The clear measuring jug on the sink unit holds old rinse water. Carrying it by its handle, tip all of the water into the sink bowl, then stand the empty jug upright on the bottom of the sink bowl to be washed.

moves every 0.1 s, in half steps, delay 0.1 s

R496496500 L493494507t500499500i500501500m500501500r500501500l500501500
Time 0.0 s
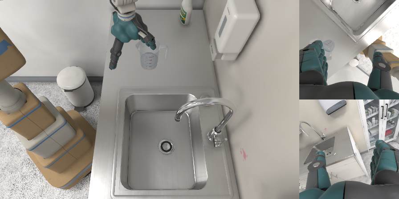C561 R396683212594534501487540409156t500404681i543593684m514593684r486593684l457593684e277664272 L478664400499600500430500429157t500597680i543407683m514407683r486407683l457407683e440569468

L492496505498496500500t500494500i500506500m500506500r500506500l500506500
L494500505496492500500t500488500i500512500m500512500r500512500l500512500
L496506500490484503500t500488500i500512500m500512500r500512500l500512500
L497512492485472508500t500490500i500511500m500511500r500511500l500511500
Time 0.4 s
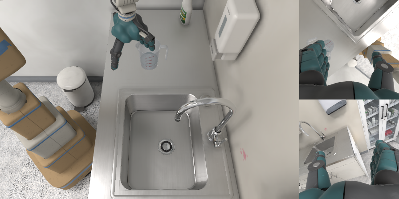C561 R396683212594535501487540409156t500404681i543593684m514593684r486593684l457593684e277664272 L478666399499600498433497426148t500589681i543415684m514415684r486415684l457415684e440571468

L501518488479460510500t500490499i500511500m500511500r500511500l500511500
R498498502 L506522483475450511500t500490500i500511500m500511500r500511500l500511500
L510520481471444511500t500490500i500511500m500511500r500511500l500511500
L512518479471442511500t500490500i500511500m500511500r500511500l500511500
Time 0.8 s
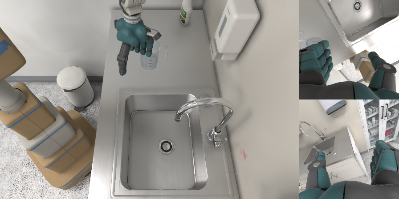C561 R396683212594535501487540409156t500404681i543593684m514593684r486593684l457593684e277664272 L480671394494598480462479410123t500577681i543429684m514429684r486429684l457429684e439574470

L516514480473444511500t500490500i500511500m500511500r500511500l500511500
L518510480471444513500t500490500i500511500m500511500r500511500l500511500
L522506483471442513500t500490500i500511500m500511500r500511500l500511500
L525504485471442513500t500490500i500511500m500511500r500511500l500511500
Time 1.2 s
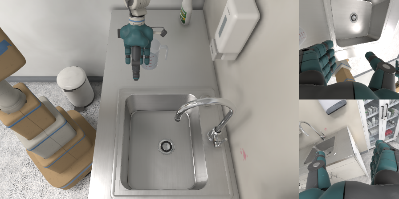C561 R396683212594535501487540409156t500404681i543593684m514593684r486593684l457593684e277664272 L486675389498590457507458410100t500567681i543442684m514442684r486442684l457442684e438576472

L525500487471444513500t500490500i500510500m500510500r500510500l500510500
L527494489471444515500t500490500i500505500m500505500r500505500l500505500
L529492491471444515500t500490500i500504500m500504500r500504500l500504500
L530490495471442515500t500499499
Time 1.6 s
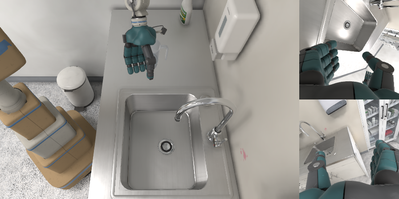C561 R396683212594535501487540409156t500404681i543593684m514593684r486593684l457593684e277664272 L493676385510580440548444433080t500557681i543452684m514452684r486452684l457452684e436579475

L530488499469444515500t500491499i500507499m500507499r500507499l500507499
L528486501469446515500t500497500i500501500m500501500r500501500l500501500
L529484505470446517500t500495500
L529482509470446517500i500498500m500498500r500498500l500498500
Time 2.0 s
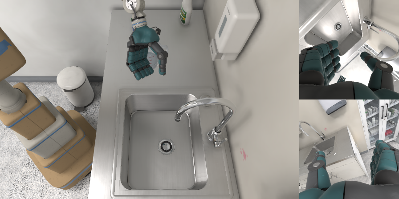C561 R396683212594535501487540409156t500404681i543593684m514593684r486593684l457593684e277664272 L502675384529567432577441475071t500552681i543455684m514455684r486455684l457455684e434583478

L529482511468446518500
L528482513468446518500
L522482518469450515500
L518482520471456513500
